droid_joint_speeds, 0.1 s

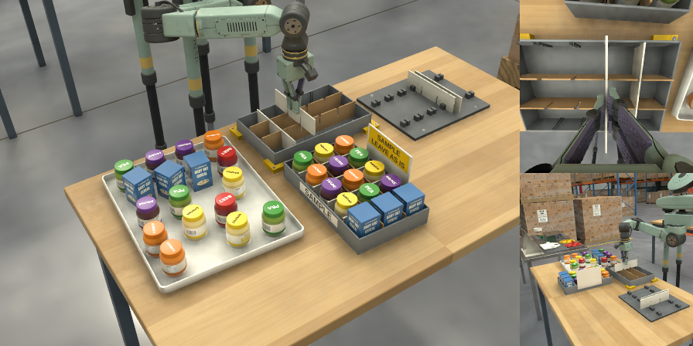R joints 94 102 -76 122 -73 95 48, 561 -202 99, 0 0 -100, -31 -95 0, 2. Torso joints 603. Base. Camera 1416 -1319 1009, -52 58 -63, 77 64 -4

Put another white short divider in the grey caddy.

[0.01, -0.07, -0.13, 0.06, -0.12, -0.09, 0.01, 1.00, 0.000, 0.000, 0.000, 0.00]
